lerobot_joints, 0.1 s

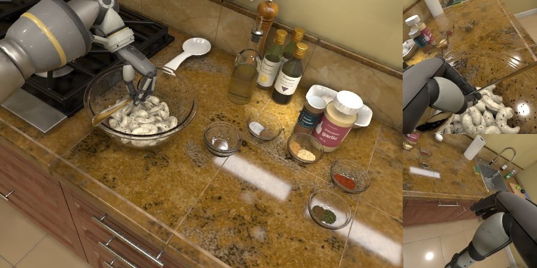R joints 161 13 -70 106 -68 108 -81, 361 58 1335, 0 0 -100, 100 0 0, 81, tips 13 -10 103, 18 89 104, 3 90 105, -11 90 102, -24 88 86. L joints 51 83 -14 49 117 -97 -51, 469 632 1026, -15 -34 -93, -91 41 0, 0, tips 12 -38 103, 18 -39 105, 3 -39 105, -10 -37 102, -23 -52 92. Torso joints 196. Camera 419 105 1522, 25 62 -74, 96 -24 13
{"right_j1.pos": 161.3, "right_j2.pos": 13.4, "right_j3.pos": -69.6, "right_j4.pos": 106.1, "right_j5.pos": -68.1, "right_j6.pos": 107.9, "right_j7.pos": -81.1, "right_grip.pos": 100, "right_thumb_x.pos": 12.5, "right_thumb_y.pos": -10.3, "right_thumb_z.pos": 103.3, "right_index_x.pos": 17.8, "right_index_y.pos": 89.0, "right_index_z.pos": 104.3, "right_middle_x.pos": 3.3, "right_middle_y.pos": 89.6, "right_middle_z.pos": 105.3, "right_ring_x.pos": -10.6, "right_ring_y.pos": 89.9, "right_ring_z.pos": 102.2, "right_little_x.pos": -23.7, "right_little_y.pos": 87.8, "right_little_z.pos": 85.8, "left_j1.pos": 50.8, "left_j2.pos": 83.2, "left_j3.pos": -14.4, "left_j4.pos": 48.7, "left_j5.pos": 116.6, "left_j6.pos": -97.0, "left_j7.pos": -50.6, "left_grip.pos": 0, "left_thumb_x.pos": 11.6, "left_thumb_y.pos": -38.4, "left_thumb_z.pos": 102.8, "left_index_x.pos": 18.5, "left_index_y.pos": -39.4, "left_index_z.pos": 104.6, "left_middle_x.pos": 2.6, "left_middle_y.pos": -38.7, "left_middle_z.pos": 104.9, "left_ring_x.pos": -9.8, "left_ring_y.pos": -37.4, "left_ring_z.pos": 101.9, "left_little_x.pos": -23.3, "left_little_y.pos": -52.3, "left_little_z.pos": 91.8, "t1.pos": 195.5}

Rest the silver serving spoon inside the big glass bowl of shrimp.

{"right_j1.pos": 161.2, "right_j2.pos": 13.5, "right_j3.pos": -69.6, "right_j4.pos": 106.2, "right_j5.pos": -68.1, "right_j6.pos": 107.8, "right_j7.pos": -81.2, "right_grip.pos": 100, "right_thumb_x.pos": 12.5, "right_thumb_y.pos": -10.3, "right_thumb_z.pos": 103.3, "right_index_x.pos": 17.8, "right_index_y.pos": 89.0, "right_index_z.pos": 104.3, "right_middle_x.pos": 3.3, "right_middle_y.pos": 89.6, "right_middle_z.pos": 105.3, "right_ring_x.pos": -10.6, "right_ring_y.pos": 89.9, "right_ring_z.pos": 102.2, "right_little_x.pos": -23.7, "right_little_y.pos": 87.8, "right_little_z.pos": 85.8, "left_j1.pos": 46.2, "left_j2.pos": 83.3, "left_j3.pos": -15.5, "left_j4.pos": 48.9, "left_j5.pos": 119.8, "left_j6.pos": -93.4, "left_j7.pos": -52.5, "left_grip.pos": 0, "left_thumb_x.pos": 19.6, "left_thumb_y.pos": -53.9, "left_thumb_z.pos": 95.8, "left_index_x.pos": 15.9, "left_index_y.pos": -28.6, "left_index_z.pos": 99.4, "left_middle_x.pos": 4.0, "left_middle_y.pos": -35.1, "left_middle_z.pos": 102.3, "left_ring_x.pos": -10.2, "left_ring_y.pos": -36.3, "left_ring_z.pos": 101.5, "left_little_x.pos": -23.3, "left_little_y.pos": -51.4, "left_little_z.pos": 91.8, "t1.pos": 196.2}
